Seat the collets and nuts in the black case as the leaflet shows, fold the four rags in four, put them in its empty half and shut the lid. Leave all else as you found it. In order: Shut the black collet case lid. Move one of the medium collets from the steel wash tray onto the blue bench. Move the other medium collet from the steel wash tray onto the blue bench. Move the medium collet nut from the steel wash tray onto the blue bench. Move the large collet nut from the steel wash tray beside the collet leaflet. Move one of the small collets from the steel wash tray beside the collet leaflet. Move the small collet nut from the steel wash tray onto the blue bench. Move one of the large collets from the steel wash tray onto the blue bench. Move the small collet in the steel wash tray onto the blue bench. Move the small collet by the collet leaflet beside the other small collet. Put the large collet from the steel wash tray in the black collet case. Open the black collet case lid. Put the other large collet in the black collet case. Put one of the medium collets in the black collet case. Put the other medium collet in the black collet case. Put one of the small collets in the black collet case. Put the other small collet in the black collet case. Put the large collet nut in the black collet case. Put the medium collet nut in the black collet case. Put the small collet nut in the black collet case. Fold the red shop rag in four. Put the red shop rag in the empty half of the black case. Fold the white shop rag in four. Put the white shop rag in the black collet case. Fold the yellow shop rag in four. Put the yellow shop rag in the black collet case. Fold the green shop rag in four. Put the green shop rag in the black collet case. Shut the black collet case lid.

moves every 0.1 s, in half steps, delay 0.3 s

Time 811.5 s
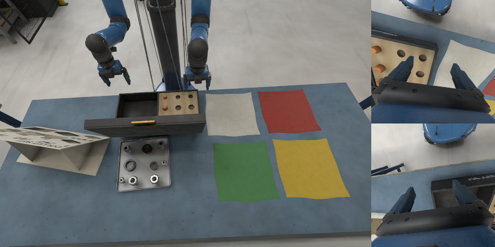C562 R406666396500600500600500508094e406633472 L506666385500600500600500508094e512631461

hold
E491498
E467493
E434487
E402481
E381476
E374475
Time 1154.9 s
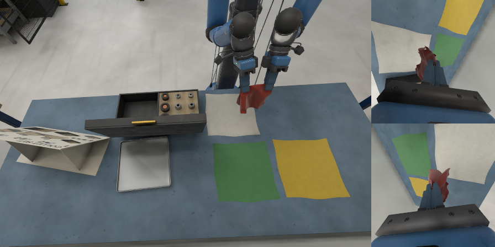C562 R551636357520587455494547588004e530633446 L574636358496588453506454412005e617628438

hold
L500500500
hold
hold
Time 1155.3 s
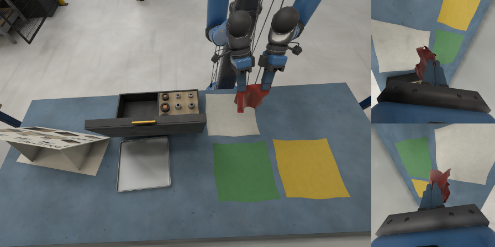C562 R550635357519587455495547588004e530633446 L572636358495588453505453412005e617628438

hold
hold
hold
hold
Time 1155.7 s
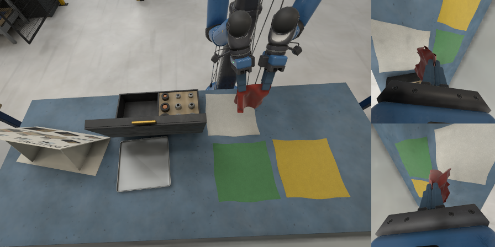C562 R550635357519587455495547588004e530633446 L572636358495588453505453412005e617628438

hold
hold
hold
hold
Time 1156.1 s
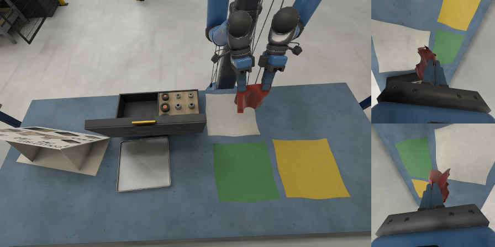C562 R550635357519587455495547588004e530633446 L572636358495588453505453412005e617628438

B500496500
B500490500
L498500500500500498500 B500483501
B500478500
B500472500
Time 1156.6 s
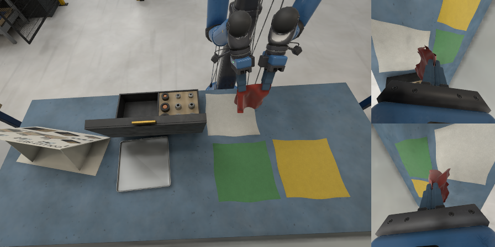C562 R549635356519587455495547588004e528633446 L572636358494588453505453412005e615628438

B500467500
B500463500
B500459500
B499455500
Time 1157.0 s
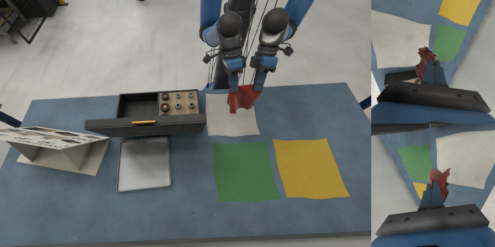C562 R538635356519587455495547588004e516633445 L561636357495588453505453412005e603627437

B499452500
B500449500
B500446500
B500444500
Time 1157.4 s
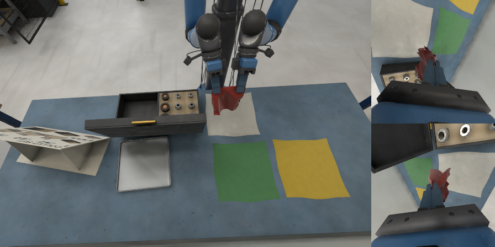C562 R519635354519587455495547588004e497633443 L542636355495588453505453412005e583627435

L498500500 B500444500
B500444500
B499443500
B499444500
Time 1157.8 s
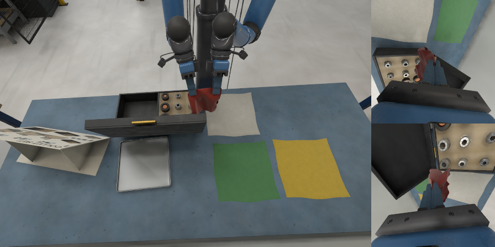C562 R494635352519587455495547588004e472633441 L517636353495588453505453412005e558627433

B500445500
B500447500
B500449500
B500453500
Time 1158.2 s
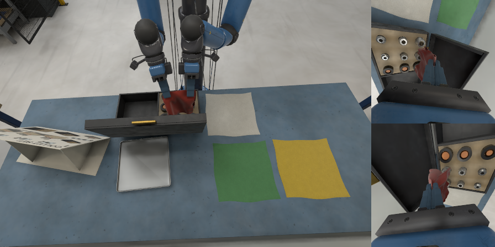C562 R466635350519587455495547588004e447633440 L489636352495588453505453412005e533627432

B500456500
B499460500
B499464500
B500469500
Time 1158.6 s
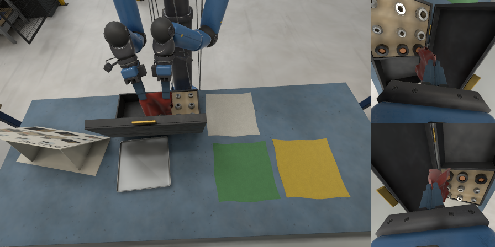C562 R445636348520587455495547588004e426633438 L467636349496588453505453412005e512627430

B500474500
B500480500
B500485500
B500491500
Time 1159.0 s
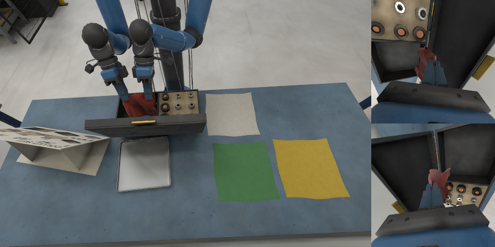C562 R432635348520587455495547588004e411633437 L454636349496588453505453412005e498627429

hold
hold
hold
hold
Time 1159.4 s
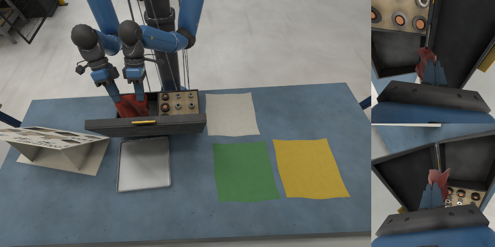C562 R426636347520587455495547588004e407633437 L448636348496588453505453412005e493627429

hold
hold
hold
hold
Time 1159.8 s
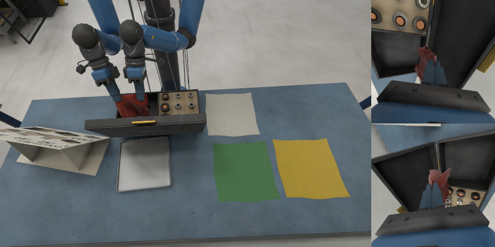C562 R427635347519587455495547588004e407633437 L449636348495588453505453412005e493627429

hold
R498518500 L498518500
R490536497 L490536497
R486546495 L486546495
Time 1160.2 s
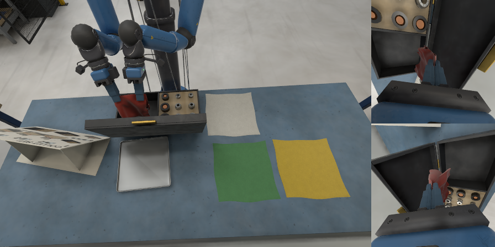C562 R426635347519587455495547588004e407633437 L449636348495588453505453412005e493627429

R486552495 L486552495
R486554495 L486554495
R486554495 L487554493
R491554489498500500500 L491554491
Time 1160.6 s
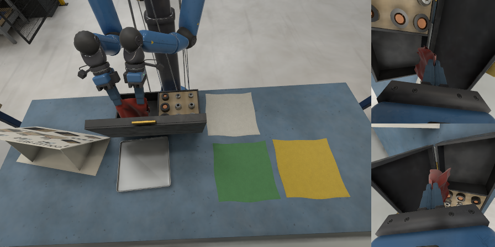C562 R424644346519587455495546588004e406633442 L447644347496588453505453412005e495628431

R495554486 L495554488
R499550486 L499550486
R499544488 L501546488
R500536498 L500538496
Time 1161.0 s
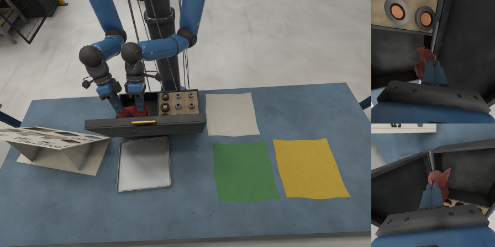C562 R422656344520587455495547588004e406633446 L444657346496588453505453412005e495629432

R499530510 L501530510
R498528526502500500500 L500526526502500500500
R499528540 L499526538
R498530544502500500500 L498530546502500500500
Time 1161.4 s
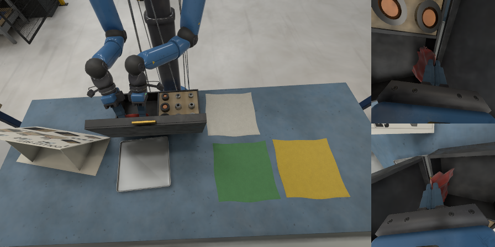C562 R422666343520587455495547588004e406633448 L444667344495588453505453412005e497629433

R496532546 L496534546
R496534546502500500500 L496536544502502500500
R498536544504502500500 L498536546504502500500
R498538544 L498536544
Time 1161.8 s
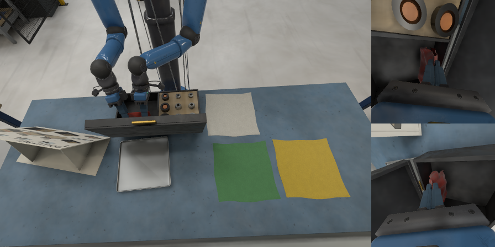C562 R421674352520588456495545589004e405633457 L444674354495589454505455411005e500631439

R498538544502500500500 L498538544502500500500
R499534542 L499536542502500500500
R497530538502500500500 L497530538502500500500
R498524530 L498524530
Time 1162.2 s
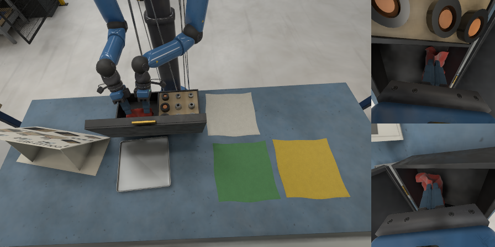C562 R421681361519589458495544590004e405631467 L443681362495590456505456410005e504632445

R498518522 L498518520502500500500
R499510510 L501510510
hold
R500500500 L500500500
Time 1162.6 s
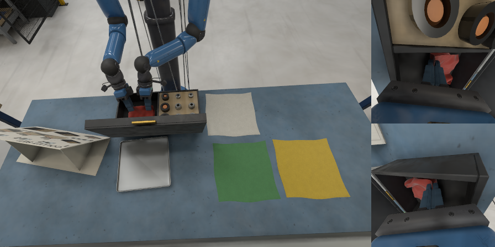C562 R420687369519589459495543590004e404629473 L443688370495590457505457410005e506633448

hold
hold
hold
hold
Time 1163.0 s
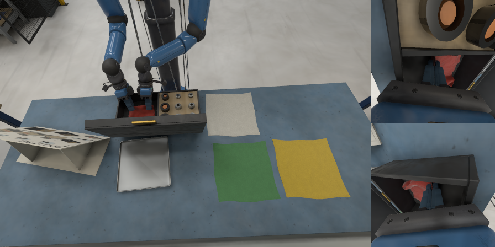C562 R420688370519589459495543590004e404629473 L443689371495590458505458409005e506633448

R498498500 L498500500
hold
hold
R500500500
hold
R500500500500500500516 L500498500500500500516
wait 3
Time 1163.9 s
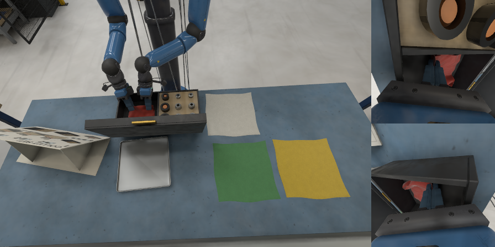C562 R420688369519589459495543590004e404629473 L443689371495590458505458409005e506633448

hold
hold
hold
hold
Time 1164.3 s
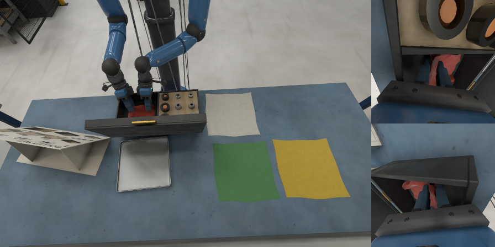C562 R420688369519589459495543590020e404629473 L443689371495590458505458409021e506633448

R499486512502500500500 L499486512
R498472522504500498500 L500472524502500498500
R494458522506500498500 L504458524506500498500
R490446519506500500500 L509446519506500500500
R487442513506500500500 L511442513506500500500
R485442509508500501500 L513442511508500501500
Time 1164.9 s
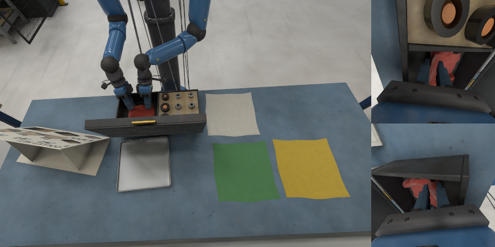C562 R420684372520590461496541591020e405628476 L443684374496591459505459409021e507633449

R485444507508500501500 L513442509508500501500
R485448507506500500500 L513448507506500500500
R488456505506500500500 L511456507506500498500
R492464503 L507464507
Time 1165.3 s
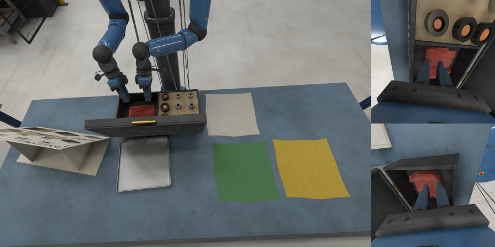C562 R417671375519592465495536593020e407629475 L445671377495593464505464407021e508633449

R496480504 L504480502502500500500
R498494502502500500500 L502494500
hold
hold
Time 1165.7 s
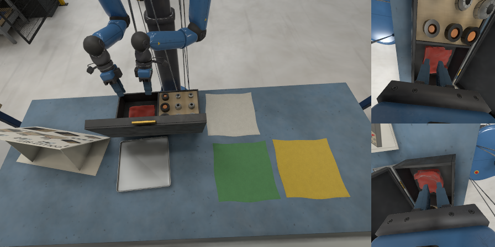C562 R414662377519593468496533594020e408629472 L447662378495594467505467406021e507633448

hold
B500504500
B499510500
B497518500
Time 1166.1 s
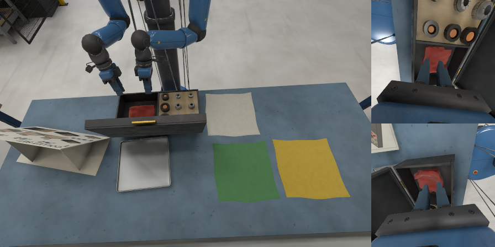C562 R414662377519593469496532595020e408629472 L448662378495594467505467406021e507633448

B496525501
B496532501
L506498502 B495538501
B494543501
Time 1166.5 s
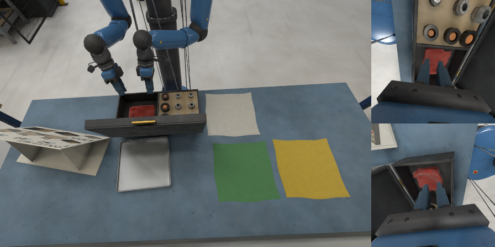C562 R421662378519593469496532595020e415629473 L454662380495594467505467406021e514633450

B494546501
B494549501
B493552501
B493554501
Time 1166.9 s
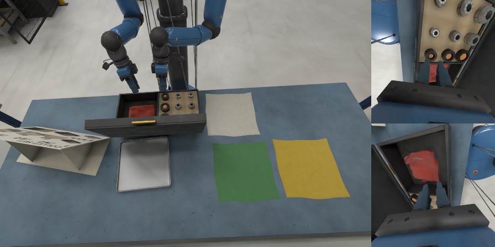C562 R438662381519593469495532594020e433629477 L471662383495594467505467406021e533633454

B493554501
B493553501
B493551501
B493548501
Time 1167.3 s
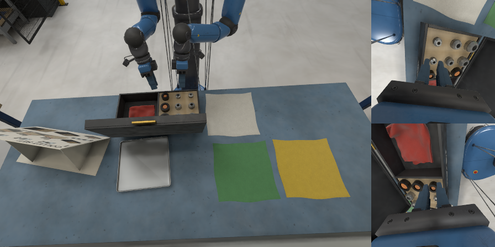C562 R461662386519593469495532594020e457629482 L494662388495594467505467406021e556633459

B494543501
B495539500
B496534500
B496527501
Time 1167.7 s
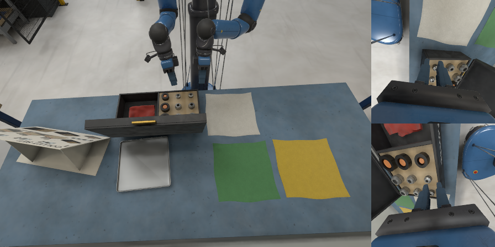C562 R486662392519593469494532594020e478629487 L519662394495594467506467406021e577633464

B497520501
B498513500
B500506500
hold
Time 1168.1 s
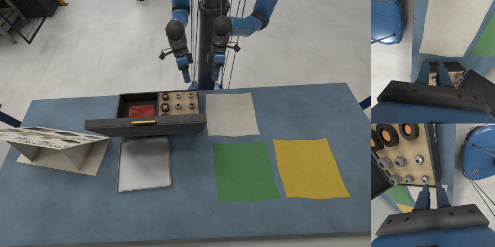C562 R498662394519593469494532594020e490629489 L531662397495594467506467406021e590633467

hold
hold
hold
hold
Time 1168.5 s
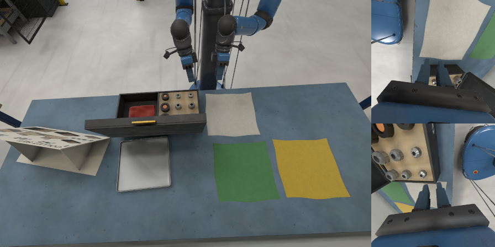C562 R500662395519593469494532594020e492629490 L533662397495594467506467406021e591633467

R514500495502500502503 L518500496502500500500
R525502486504502504507 L533502487504502500506
R536504477506504505500 L546504478506502499500
R545506474510504505513 L559504473508502499511
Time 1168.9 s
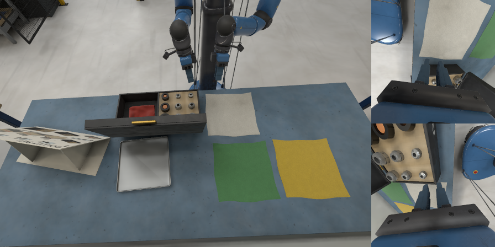C562 R500662395519593469494532595020e491630489 L533662397495594467506468406021e592633467

R555508469511504507500 L571506470508502499500
R565508466511504509507 L581506467508502499516
R568510464511506509500 L585506468510502499500
R564516460511506507503 L586508466510502497504
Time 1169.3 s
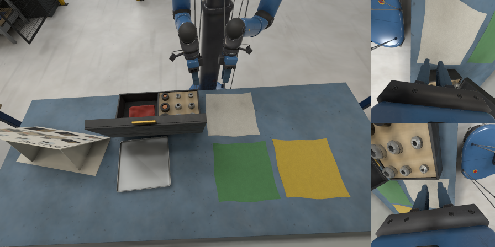C562 R509663390514596474496527596033e488632477 L545663392495596472504473404026e594633468

R548534456513504507500 L578518461510502497500
R532550455515502507500 L568532456512502497500
R518558454516500505500 L549550452514500495500
R510562455514502503503 L533564451516500496504
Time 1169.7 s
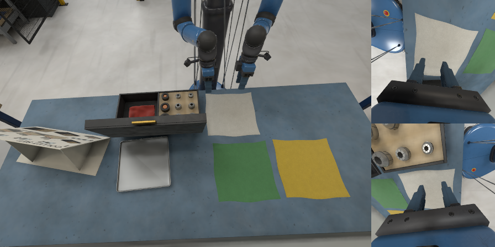C562 R523667381507598482498518598042e492633460 L564665384495598480502480402041e595633465

R508558461512502503500 L523566452514500495500
R507554467512500503500 L520564456513500495500
R506548474508500503500 L515558465510500497500
R503544484504500502500 L510552475508500499500
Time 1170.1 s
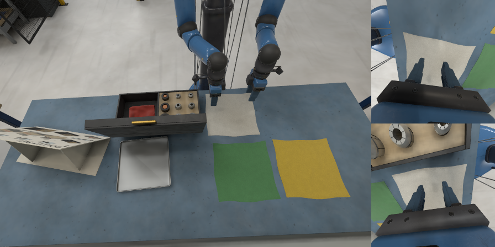C562 R527682370502600496499504600045e497632446 L574679372498600494501494400045e593631453

R501540494 L505546486
R500532500 L502540496
R500522500 L500530502
R500516500 L498518502
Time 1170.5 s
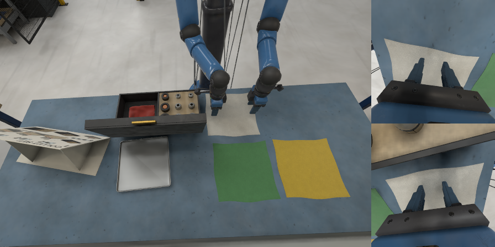C562 R528691366500600500499500600045e499630440 L577690366499600500501500400045e592629444

R500508500 L498508500
L500504500
hold
hold
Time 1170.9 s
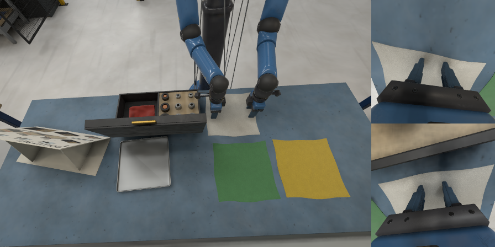C562 R528696366500600500499500600045e500630440 L577696366500600500501500400045e592628444

R500504500500500500490 L500504500500500500491
R500504500500500500490
R500504502500500500490
R500504500500500500496
R500504500500500500504
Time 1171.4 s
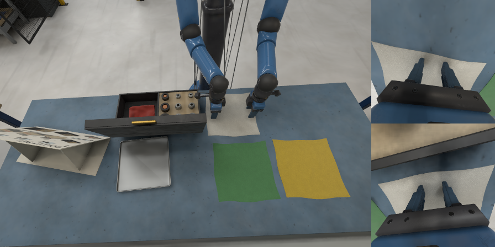C562 R528696366500600500499500600042e500630440 L577696366500600500501500400045e592628444

L500504500500500500503
R500504502500500500490 L500504500500500500494
R500504502500500500490
R500504502500500500490
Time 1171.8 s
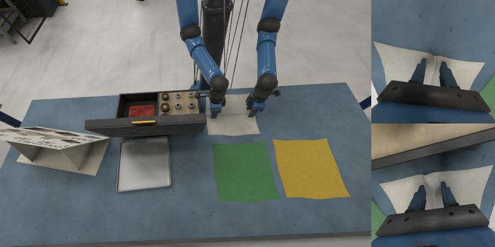C562 R528696366500600500499500600039e500630440 L577696366500600500501500400036e592628444

hold
R500504500500500500503
hold
R500504500500500500494 L500504500500500500492
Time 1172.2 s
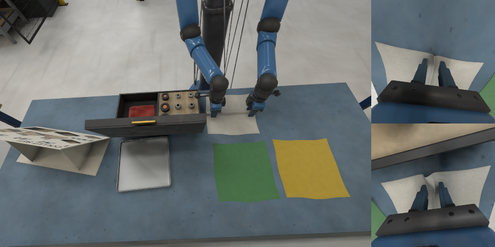C562 R528696366500600500499500600029e499630440 L577696366500600500501500400030e592628444

hold
R500504500500500500494 L500504500500500500503
R500504500500500500490
hold
hold
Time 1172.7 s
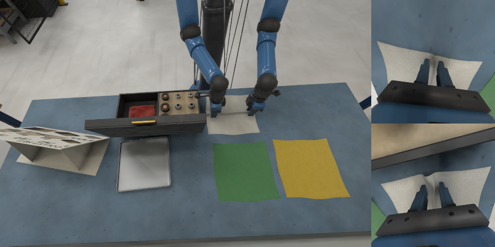C562 R528696366500600500499500600024e500630440 L577696366500600499501499400022e592628444

R500504500500500500491 L500504500502500500490
L500504502502500500490
R498504500500500500503 L500504500500500500490
L500504500500500500490
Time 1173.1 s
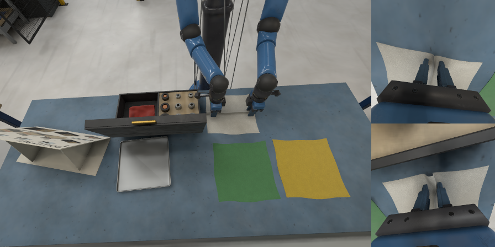C562 R528696366500600500499500600016e500630440 L577696366500600499501499400025e592628444

hold
hold
hold
hold
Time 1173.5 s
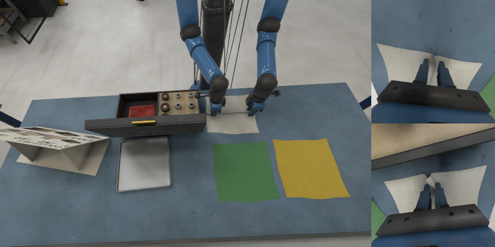C562 R528696366500600499499501600018e499630440 L577696366500600500501500400025e592628444

R500504502500500500491 L500504502500500500492
R500504502500500500491 L500504502500500500492
R500504500502500500491 L500504500500500502492
hold
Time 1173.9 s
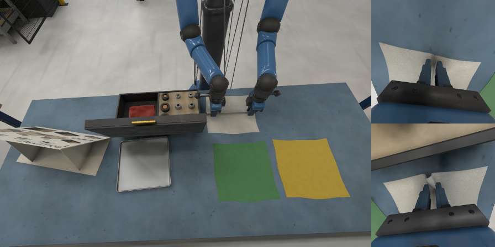C562 R528696366500600499499501600018e499630440 L577696366500600500501500400016e592628444

R500504500500500500495 L500504502502500500495
R500504502500500500495
L500504500500500500500
hold
